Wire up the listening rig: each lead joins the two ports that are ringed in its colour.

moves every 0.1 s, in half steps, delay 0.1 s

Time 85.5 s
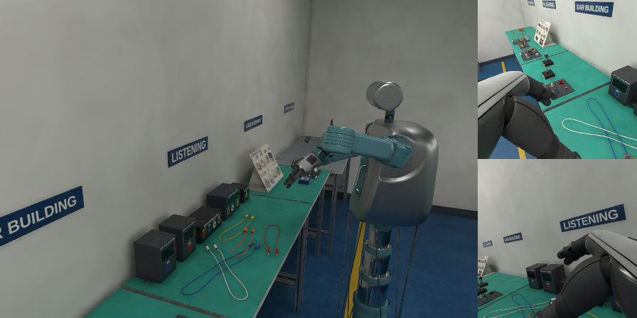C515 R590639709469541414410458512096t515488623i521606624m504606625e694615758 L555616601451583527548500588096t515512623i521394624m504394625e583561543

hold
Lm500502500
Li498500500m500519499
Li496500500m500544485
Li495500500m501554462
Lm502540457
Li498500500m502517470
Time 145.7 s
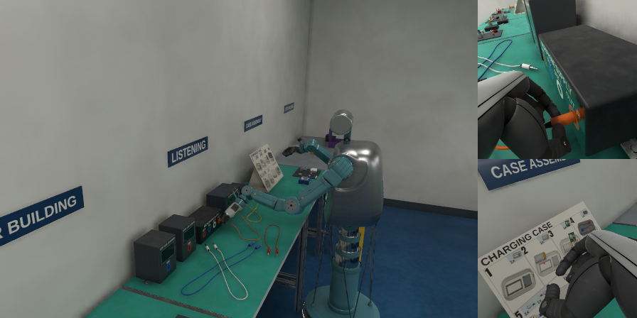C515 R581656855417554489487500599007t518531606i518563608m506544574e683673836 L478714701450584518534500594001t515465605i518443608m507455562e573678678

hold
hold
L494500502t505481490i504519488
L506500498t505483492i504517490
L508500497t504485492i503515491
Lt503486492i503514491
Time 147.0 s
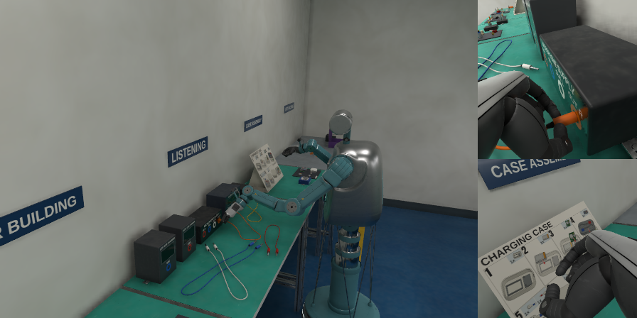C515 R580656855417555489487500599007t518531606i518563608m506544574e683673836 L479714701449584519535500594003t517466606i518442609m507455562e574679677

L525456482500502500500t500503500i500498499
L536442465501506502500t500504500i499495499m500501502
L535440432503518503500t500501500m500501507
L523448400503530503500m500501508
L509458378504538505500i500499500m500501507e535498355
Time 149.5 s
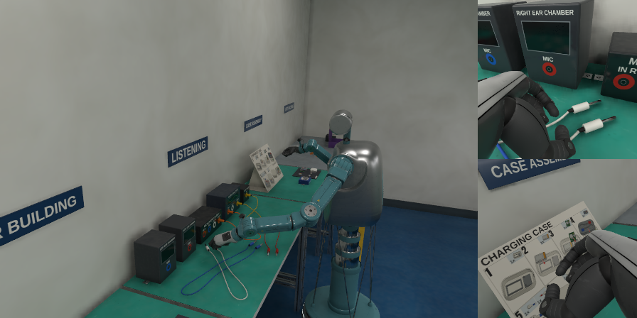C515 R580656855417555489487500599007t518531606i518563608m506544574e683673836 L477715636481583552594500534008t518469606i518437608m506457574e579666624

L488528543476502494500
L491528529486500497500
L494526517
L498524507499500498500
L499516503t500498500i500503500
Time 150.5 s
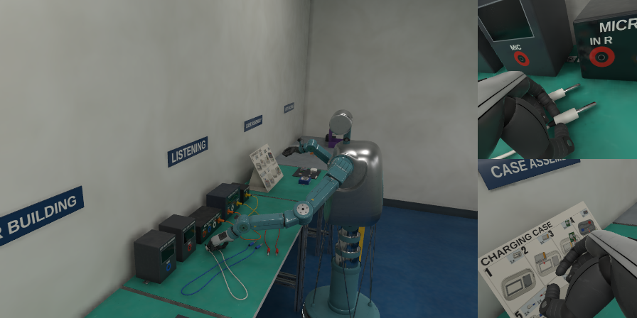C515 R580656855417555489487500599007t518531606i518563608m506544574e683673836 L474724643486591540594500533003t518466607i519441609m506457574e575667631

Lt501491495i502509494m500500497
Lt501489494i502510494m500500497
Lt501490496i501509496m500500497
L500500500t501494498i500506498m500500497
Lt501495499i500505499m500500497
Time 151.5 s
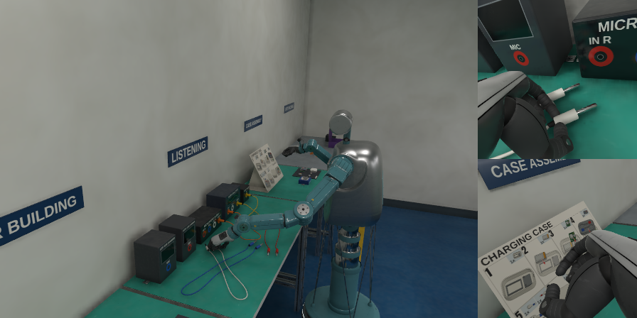C515 R580656855417555489487500599007t518531606i518563608m506544574e683673836 L475723644486591540594500533002t518466606i518442608m506456565e576667629

L529464532500490500500m500499498
L545470558500484500500
L554478578500480500500i501505497m500499499
L558480590500476500500t501493497i501506497
L557482592500474500500t501492496i502508496
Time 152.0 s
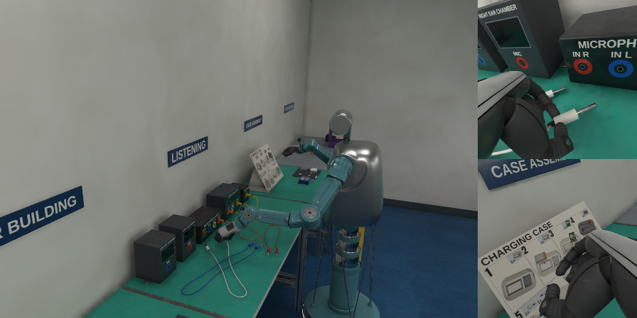C515 R580656855417555489487500599007t518531606i518563608m506544574e683673836 L485716657481591537589500545002t518466606i518442608m506455563e585672625

L555484593499476498500t501491495i502509495
L551488594499476498500t501490495i502510495e503536548
L546490598500476500500t501489494i501510494
L543494601500474500500
L541496602499474498500t502490495i502509495
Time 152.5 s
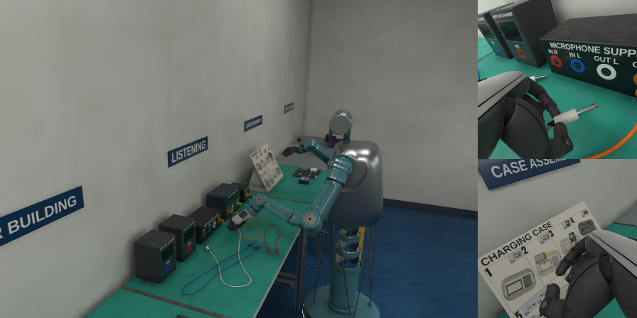C515 R580656855417555489487500599007t518531606i518563608m506544574e683673836 L498712681473591531577500564002t518465606i518443607m506455562e587683639

L541496602499476498500t502491496i502508496
L543494599499476498500t501495498i501505498e489520593
L543496599499476498500t500496498i500504498e490512595
L541498600499476498500e493506603
L541500602499474498500e498502607
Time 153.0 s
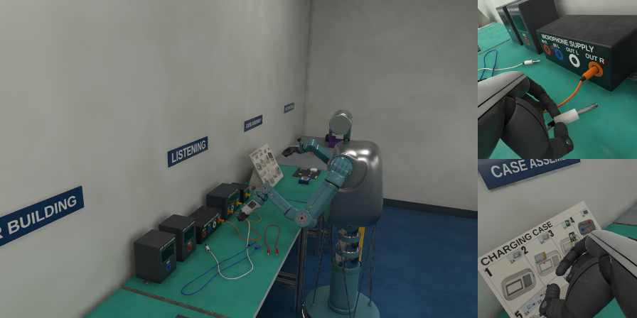C515 R580656855417555489487500599007t518531606i518563608m506544574e683673836 L508711707468592524560500580002t518466606i518442608m506455562e584688664

L543500601499474498500e501494608
L540500598499476498500
L533502592497478499500
L516506579500482500500e491468580
L488512560500490500500e474460552
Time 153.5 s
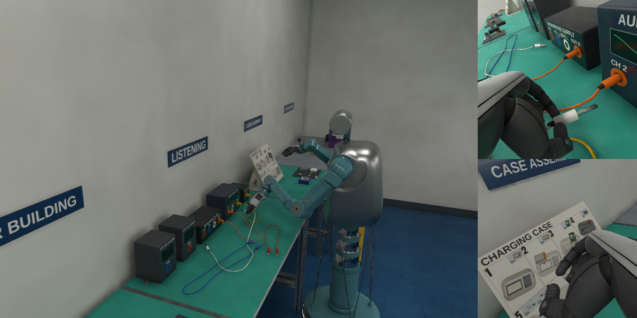C515 R580656855417555489487500599007t518531606i518563608m506544574e683673836 L517711730465592517543500590002t518466606i518442608m506455562e585685687

L466514536500496500500t501495498i501505497e465460532
L463514522t501494497i501507496e469466520
L472508512t502492497e477476508
L487504505502500499500t502491496i502508496
Lt501494498i501505498
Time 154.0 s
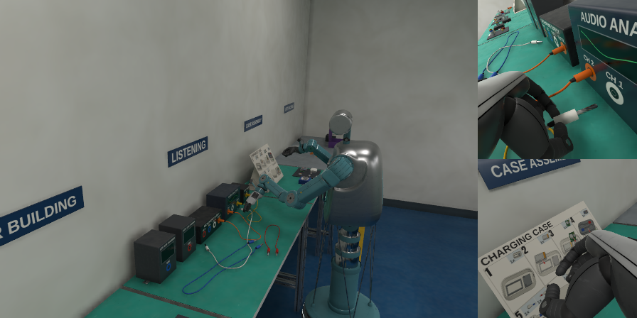C515 R580656855417555489487500599007t518531606i518563608m506544574e683673836 L511714740464592514538501592002t518465606i518442607m506455562e578676696

Lt501496498
hold
hold
L494500502501496502500
L487500505501494504500e491486510
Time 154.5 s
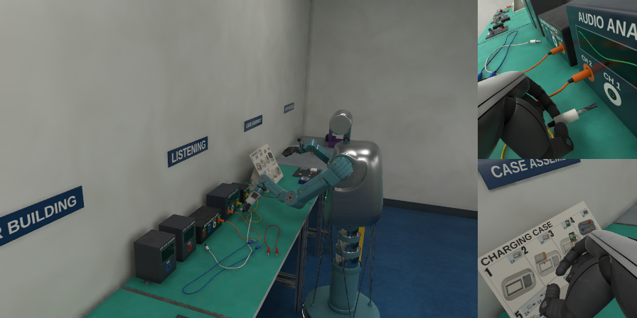C515 R580656855417555489487500599007t518531606i518563608m506544574e683673836 L511714740464592515538500593003t518466606i519442608m506455562e578676696

L480500509501494504500e486478514
L477500508501494504500e485476516
L480498509e486476516
L484498508e488478513
L488500507e491482510
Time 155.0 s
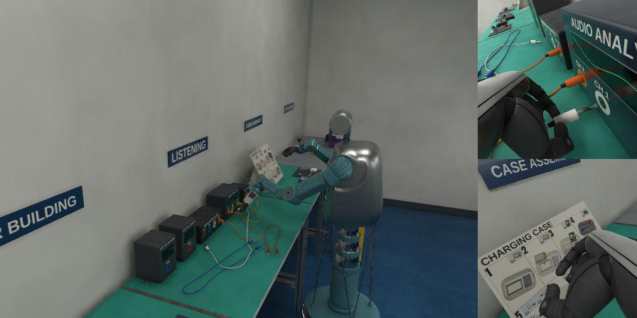C515 R580656855417555489487500599007t518531606i518563608m506544574e683673836 L506714742461591514533500594002t518466606i519442608m506455562e574670700

L489500504e492486507
L492500503e493492505
hold
hold
hold
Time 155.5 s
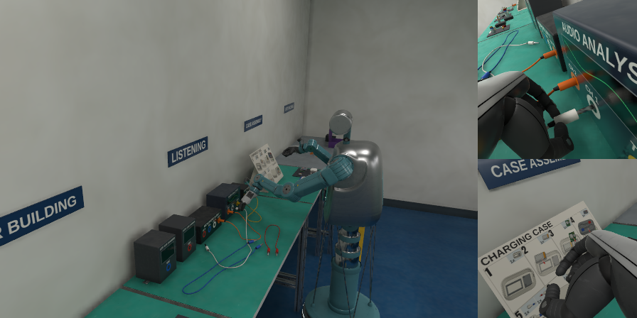C515 R580656855417555489487500599007t518531606i518563608m506544574e683673836 L504714743461591514534500594002t518466606i519442608m506455562e573668701

Lt501494498i501506497
L498502501t501491496i502509495m500500501
L494502502e492488503
L493500505t501490496i501510495e491484503
L491498503t501490495i501510495e491484505
L487500505m500500499e493484509
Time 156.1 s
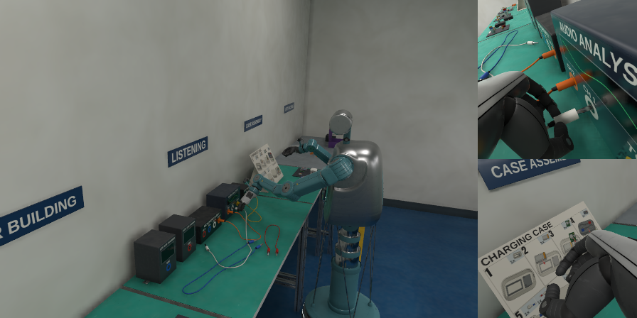C515 R580656855417555489487500599007t518531606i518563608m506544574e683673836 L503714743460591514534500594002t518465606i519443607m506455563e572666701

L481500507501500502500t502488494i502511494e494480513
L478498510501502504500t503486493i503513493e495476517
L476500511501502504500t503484492i503514492e497474520
L472500512501502504500t504483491i504516490e498472524
L471500513501502504500t504481489i504518488e499470528
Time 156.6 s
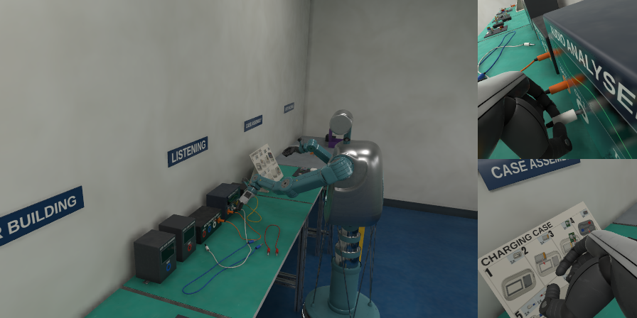C515 R580656855417554489487500599007t518531606i518563608m506544574e683673836 L499714744459590515534500594001t517465606i518443607m506455562e571660705

L474500511t504479487i504520487e506468528
L479498508e505474519
Lt505480488e503484514
hold
hold
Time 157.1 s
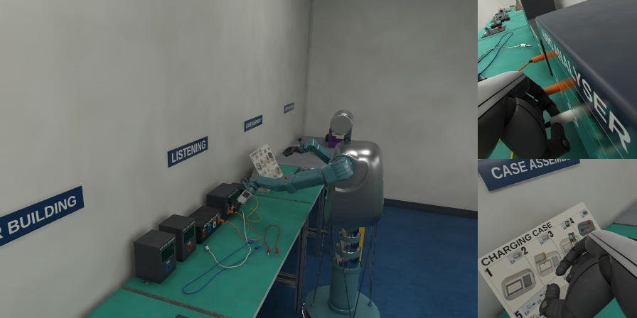C515 R581656855417554489487500599007t518531606i518563608m506544574e683673836 L497714746458589515534500594000t514464604i519442607m506455562e571657708

hold
L497498499t506483491i504518489
L509498495t505485493i503516491e487518458
L511500494500502500500t505487493i503515491
Lt504487493i503513492
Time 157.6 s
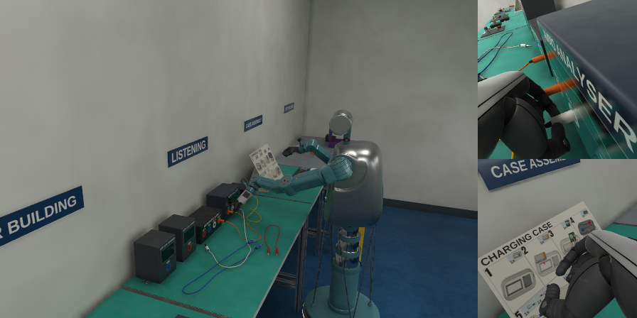C515 R580656855417555489487500599007t518531606i518563608m506544574e683673836 L497714745457589516535500594001t516464605i519442608m506455562e569660703

Lt502489494i502511493
Lt502488494i503512493
hold
Lt501494497i499507496
L501496502t498499500i493501499
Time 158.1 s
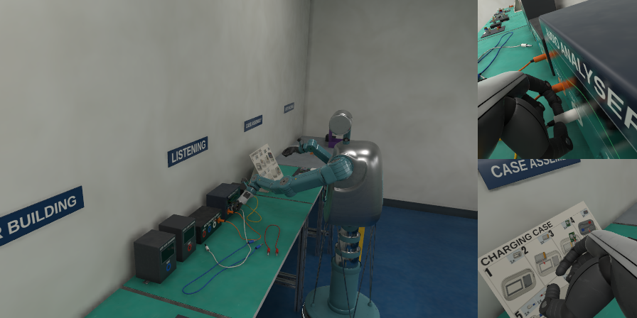C515 R580656855417555489487500599007t518531606i518563608m506544574e683673836 L498715744458589515535500594002t519465606i526442609m506455562e569660703

L503492501t498501500i494500499
L508484497t499502500i498499499
L516470490502502499500t499502499i499498498e482506462
L527452482t499503500i499497499
L531448463509510497500t500501500i499496500m500501504
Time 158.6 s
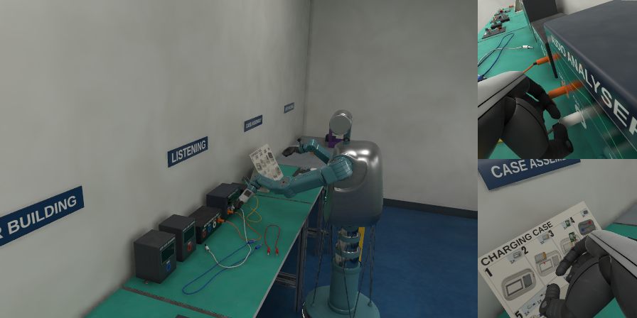C515 R580656855417555489487500599007t518531606i518563608m506544574e683673836 L500709744458589517535499593005t517468606i518440608m506455562e566661696

L523456441521520492500t501501500i500498500m500502507
L509464420530528489500t501500500m500501508
L499470404537536484500m500500506e495512327
L491472395543542484500m500500505e510498316
L485476388541542485500m500500502e527486322
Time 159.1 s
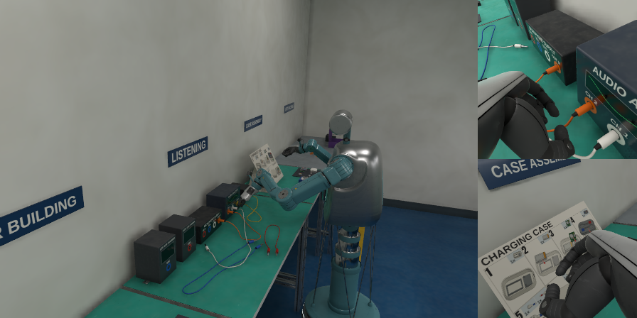C515 R580656855417554489487500599007t518531606i518563608m506544574e683673836 L505699727472585545554475580007t517469606i518437608m506456571e563666656

L478480387537540491500m500500502e539476343
L467488386527536499500e542466370
L458494383518532504500
L453500381515528507500
L454504380512526510500
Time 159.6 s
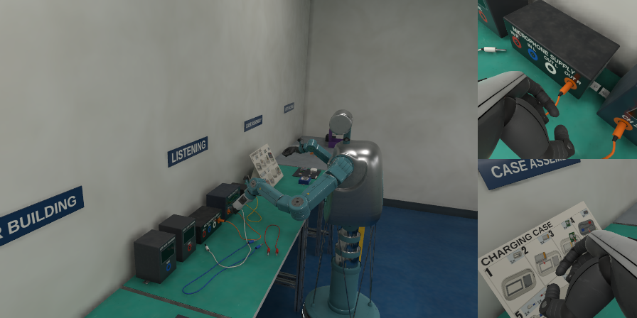C515 R580656855417554489487500599007t518531606i518563608m506544574e683673836 L498695698495570571575456549007t517469606i518437608m506457574e573658624

L459512381506522523500
L466520383500516536500
L475530384496508548500
L479534390494502553500
L485530412494502547500
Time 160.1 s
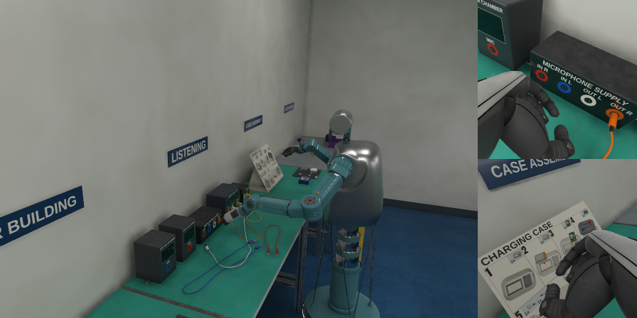C515 R580656855417554489487500599007t518531606i518563608m506544574e683673836 L489699670489567574590475536007t517469606i518437608m506457574e582653612

L488520438495502534500e517490483
L493510469498500518500e505494492
Le501498497
hold
hold
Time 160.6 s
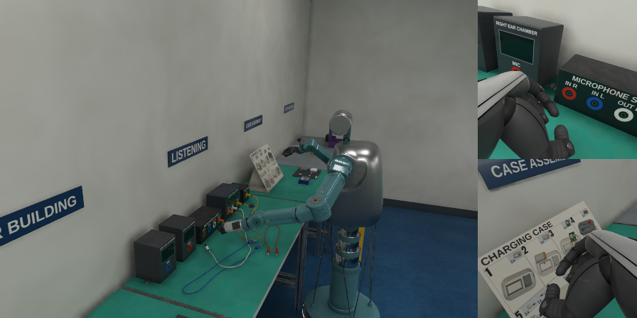C515 R580656855417555489487500599007t518531606i518563608m506544574e683673836 L486703656473564572593499536007t517469606i518437608m506457574e587651608

hold
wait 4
B500501500
B500509500
B500524500
B500539500
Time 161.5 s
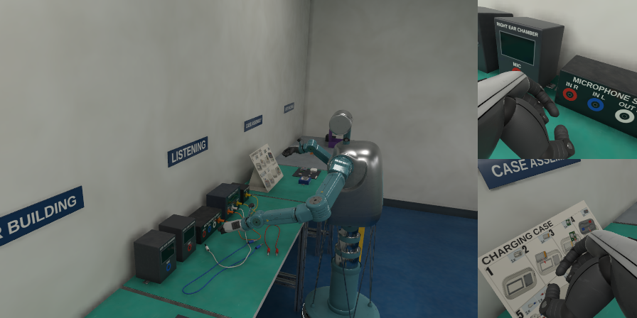C515 R579657852417554489487501599007t518531606i518563608m506544574e682673832 L485703653473565571593500536007t517469606i518437608m506457574e586651604

B500550501
B500556501
B500555500
B500549500
B500538500
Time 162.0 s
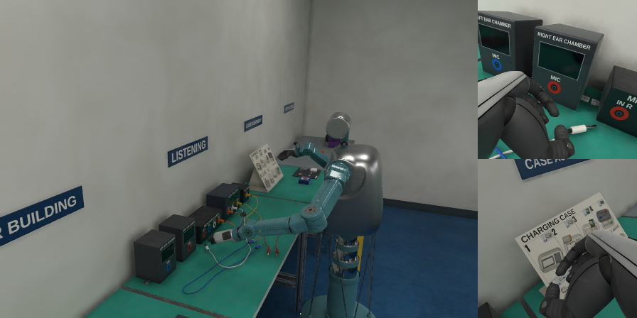C515 R568656827417555489487500599007t518531606i518563608m506544574e672673810 L474703628473564572593499536007t517469606i518437608m506457574e577651582

B500523500
hold
hold
hold
hold
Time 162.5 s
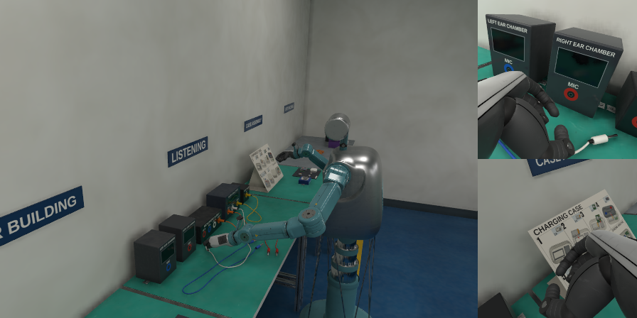C515 R565656820417554489487500599007t518531606i518563608m506544574e668673800 L472703621473565571593499536007t517469606i518437608m506457574e573651572

hold
hold
hold
L495512515493500498500
L487524530488502496500
